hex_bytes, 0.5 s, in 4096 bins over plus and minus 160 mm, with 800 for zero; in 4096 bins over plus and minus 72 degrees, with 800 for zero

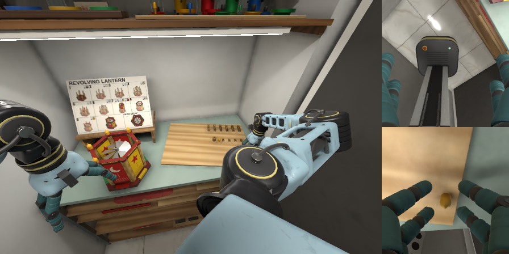R 347 606 528, 0 100 0, 100 0 9, 29, tips 19 -23 131, 19 22 131, -19 22 131, -19 -22 131. L -264 346 158, 0 100 0, 50 0 86, 112, tips 19 66 131, 19 -66 131, -19 -66 131, -19 66 131. Base. Head -60 39. Camera 1460, 0 63 77, 100 0 0

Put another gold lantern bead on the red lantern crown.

7FE8068E8800800800BDD800800800800800800800800800800800800800800800800800800000800800800800800800800800800800800800800800800800800
